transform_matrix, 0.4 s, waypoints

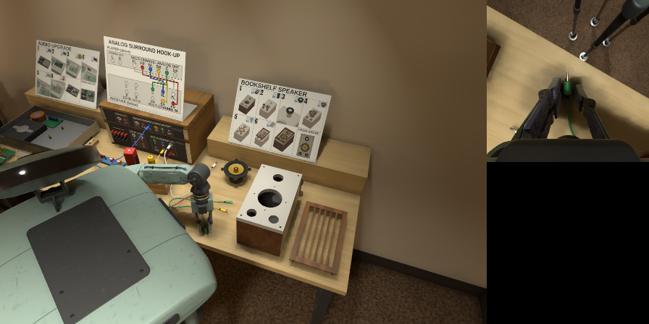R 193 -403 823, -22 13 -97, 52 85 0, 25. Base. Camera -506 -9 1921, 56 -47 -68, -64 -76 1
matrix: -0.823 0.524 -0.221 0.193 0.507 0.852 0.133 -0.403 0.258 -0.003 -0.966 0.823; gripper: 0.025
base: 0.000 0.000 0.000

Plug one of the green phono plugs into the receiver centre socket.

matrix: -0.823 0.524 -0.220 0.193 0.507 0.852 0.130 -0.404 0.256 -0.004 -0.967 0.821; gripper: 0.000
